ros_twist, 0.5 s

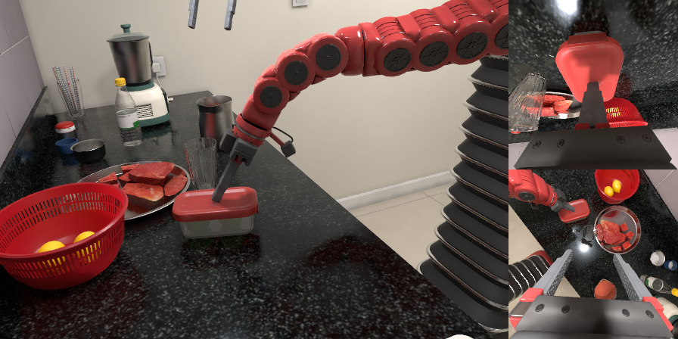R 685 -235 381, 33 29 -90, 75 -66 6, 80. L 769 14 78, 48 -14 -87, 29 96 1, 0. Camera 917 690 462, -29 -85 -44, -93 35 -6

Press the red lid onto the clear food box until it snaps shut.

right_twist: {linear: {x: 0.001, y: 0.000, z: -0.001}, angular: {x: 0.00, y: 0.00, z: 0.00}}
right_gripper: {position: 0.080}
left_twist: {linear: {x: -0.001, y: 0.000, z: 0.000}, angular: {x: 0.00, y: 0.02, z: 0.00}}
left_gripper: {position: 0.001}
